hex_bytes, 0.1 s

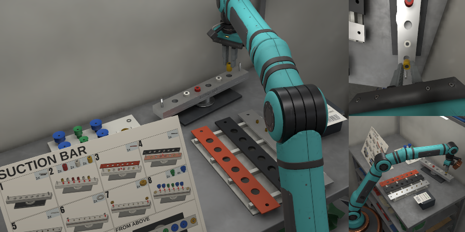R 157 726 1306, 0 100 0, -80 0 60, 19. Base. Camera 849, -3 59 81, 100 4 0

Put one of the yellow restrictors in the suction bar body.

800800800800800800FF0800800800
